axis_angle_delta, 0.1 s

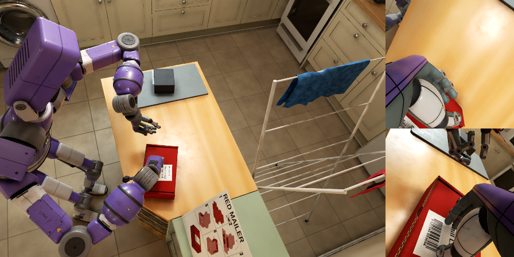R 481 -20 895, 11 2 -99, 0 100 2, 36, tips 15 21 125, 21 72 126, 4 73 126, -12 73 122. L 452 159 954, 87 5 -50, 50 3 87, 22, tips 15 -29 124, 24 -65 125, 6 -65 125, -10 -40 66. Base. Camera 580 -431 1986, 3 51 -86, 99 12 11

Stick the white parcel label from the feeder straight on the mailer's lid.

right position: 0.0 0.0 -1.5; rotation: -0.03 1.00 0.05 0.2; gripper: 3.6; thumb: 0.0 0.0 0.0; index: 0.0 0.0 0.0; middle: 0.0 0.0 0.0; ring: 0.0 0.0 0.0
left position: 0.1 0.0 -0.1; rotation: 0.46 0.51 0.73 0.1; gripper: 2.2; thumb: 0.0 0.1 -0.1; index: 0.0 0.0 0.0; middle: 0.0 0.0 0.0; ring: 0.0 0.0 0.0
base: 0.0 0.0 0.0
